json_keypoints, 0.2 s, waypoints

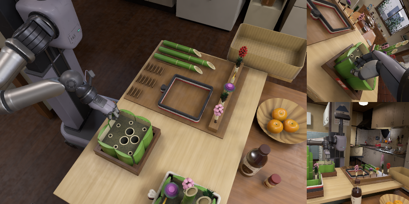R 399 -270 116, 5 -2 -100, 100 -7 5, 7, tips 13 29 104, 20 50 105, 5 49 105, -8 36 46. Base. Camera 720 -624 851, -22 52 -83, 94 33 -4
{"arm": {"points": [393.6, -268.0, 235.6, 385.7, -269.1, 115.1, 412.8, -271.0, 116.4], "thumb": [12.8, 29.4, 104.1], "index": [19.8, 49.6, 105.0], "middle": [4.7, 48.6, 104.8], "ring": [-8.5, 35.9, 46.5]}, "base": [0.0, 0.0, 0.000]}

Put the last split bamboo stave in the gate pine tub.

{"arm": {"points": [393.6, -267.8, 229.2, 388.9, -268.9, 108.9, 408.8, -270.4, 109.8], "thumb": [14.1, 41.7, 99.5], "index": [18.7, 43.1, 102.9], "middle": [4.9, 41.4, 101.8], "ring": [-8.4, 35.0, 47.2]}, "base": [-0.2, 0.4, 0.000]}
